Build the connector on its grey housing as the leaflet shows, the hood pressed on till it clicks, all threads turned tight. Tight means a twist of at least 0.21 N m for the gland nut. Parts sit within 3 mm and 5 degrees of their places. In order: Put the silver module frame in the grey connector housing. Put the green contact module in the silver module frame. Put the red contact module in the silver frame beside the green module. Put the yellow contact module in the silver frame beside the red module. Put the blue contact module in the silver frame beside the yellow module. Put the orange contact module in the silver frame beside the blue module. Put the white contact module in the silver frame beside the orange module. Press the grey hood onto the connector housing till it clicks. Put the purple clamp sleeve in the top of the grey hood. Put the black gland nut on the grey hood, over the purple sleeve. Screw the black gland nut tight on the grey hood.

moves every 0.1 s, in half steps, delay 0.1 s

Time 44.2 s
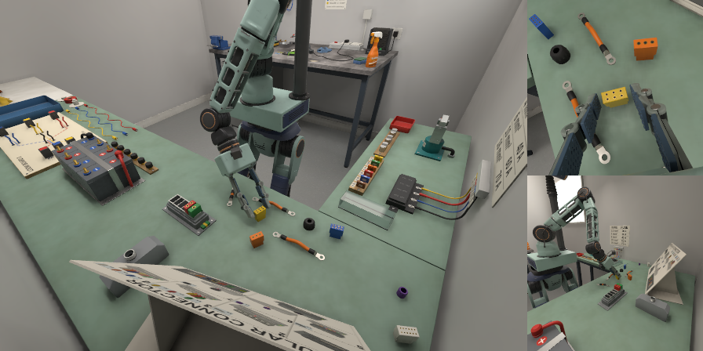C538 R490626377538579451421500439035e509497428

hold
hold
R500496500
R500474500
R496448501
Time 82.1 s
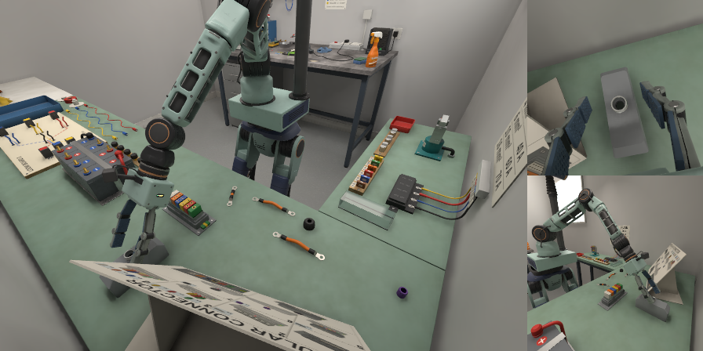C538 R416613336460576448421500561076e491505420

R500536500
R498550501
R498552501498502501500
R500546500
R500536500
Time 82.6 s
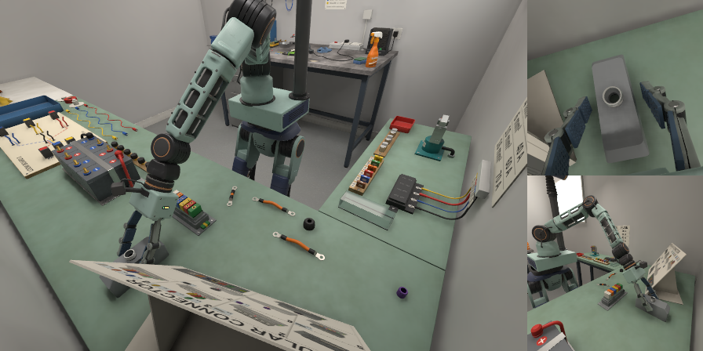C538 R416627336459575448421500561076e495515414

R498520501
hold
hold
R500500500500500500464
hold
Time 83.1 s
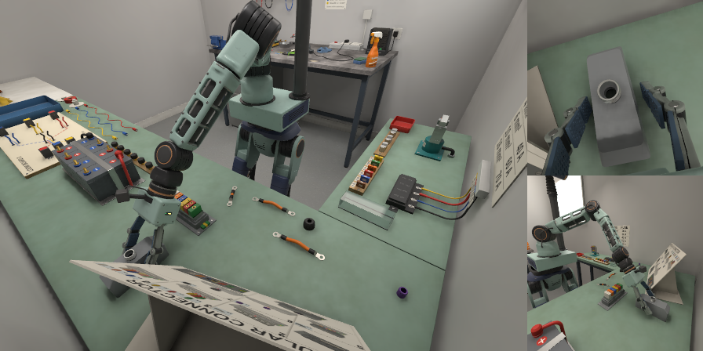C538 R415628336459575448421500561069e496518413

hold
hold
hold
hold
R502496499e503498500
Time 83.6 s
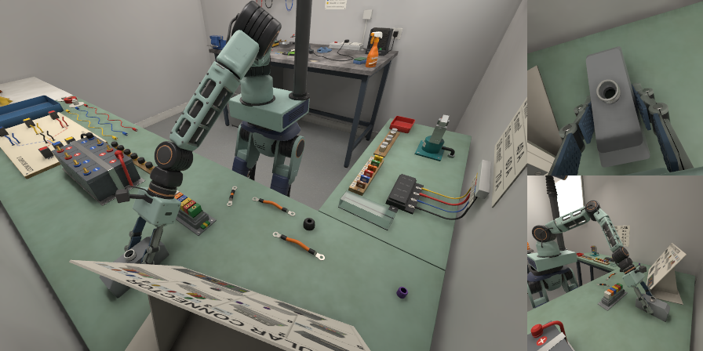C538 R415628336459575448421500561051e496518413

R502476499e495478509
R500450500e483454521
R499420506500496500500e476428537
R500406510497488500500e480422543
R504432522497470500500e498452530
